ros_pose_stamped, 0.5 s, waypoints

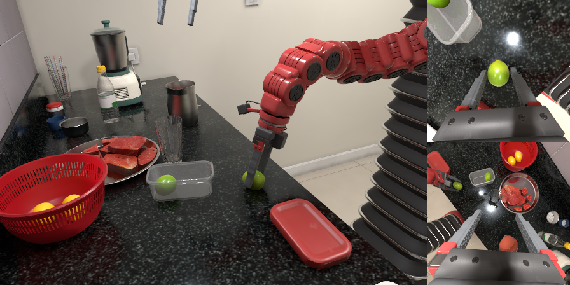R 688 -236 380, 33 29 -90, 75 -66 6, 80. L 607 72 26, 30 -5 -95, -76 -61 -21, 54. Camera 917 691 462, -29 -85 -44, -93 35 -6
right_pose: {position: {x: 0.6876, y: -0.2356, z: 0.3804}, orientation: {x: -0.885, y: -0.409, z: -0.214, w: 0.064}}
right_gripper: {position: 0.0800}
left_pose: {position: {x: 0.6075, y: 0.0715, z: 0.0264}, orientation: {x: -0.886, y: 0.438, z: -0.145, w: 0.045}}
left_gripper: {position: 0.0541}

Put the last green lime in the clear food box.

right_pose: {position: {x: 0.6877, y: -0.2357, z: 0.3803}, orientation: {x: -0.885, y: -0.409, z: -0.214, w: 0.063}}
left_pose: {position: {x: 0.6073, y: 0.0711, z: 0.0269}, orientation: {x: -0.886, y: 0.438, z: -0.147, w: 0.043}}
left_gripper: {position: 0.0470}
